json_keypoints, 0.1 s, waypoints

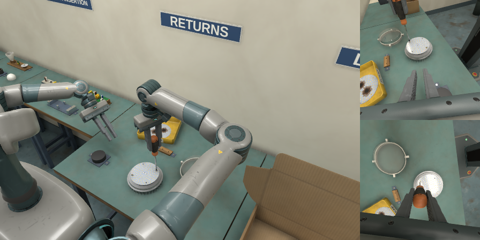R 543 43 206, 0 1 -100, -93 36 1, 32. L 539 289 135, -11 -70 -71, -99 16 0, 19. Base. Camera -49 -470 968, 65 42 -63, 54 -84 -1
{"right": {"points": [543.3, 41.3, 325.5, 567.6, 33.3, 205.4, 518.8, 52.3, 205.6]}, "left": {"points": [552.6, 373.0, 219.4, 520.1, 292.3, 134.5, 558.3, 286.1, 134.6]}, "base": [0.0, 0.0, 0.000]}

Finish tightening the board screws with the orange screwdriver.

{"right": {"points": [542.8, 42.2, 321.1, 551.7, 38.5, 201.1, 534.4, 48.6, 201.1]}, "left": {"points": [553.6, 373.8, 218.5, 520.6, 293.5, 133.5, 558.7, 286.8, 133.9]}, "base": [-0.4, -0.5, 0.000]}
